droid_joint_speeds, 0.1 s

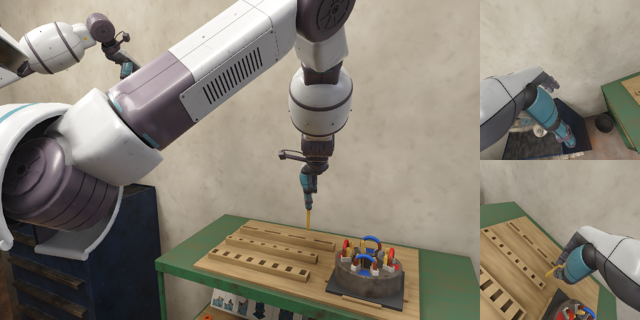R joints -18 138 -5 101 134 -8 -1, 713 -500 225, 3 0 -100, 100 10 3, 0, tips 21 43 153, 24 69 155, 9 56 78. L joints 129 41 -80 88 -100 90 -134, 771 179 592, 0 0 -100, -100 0 0, 119, tips 21 14 152, 30 -130 154, 6 -130 154. Torso joints 528. Base. Camera -310 -597 582, 93 30 -20, 30 -95 -3

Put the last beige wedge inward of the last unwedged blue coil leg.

[0.06, 0.35, -0.65, -0.06, 0.33, 0.25, 0.67, 1.00, 0.000, 0.000, 0.000, 0.000, 0.000, 0.000, 0.000, 0.000, 0.000, 0.00, -0.02, 0.00, -0.01, 0.00, 0.00, 0.01, 0.00, 0.000, 0.000, 0.000, 0.000, 0.000, 0.000, 0.000, 0.000, 0.000, 0.000, 0.000, 0.000, 0.00]
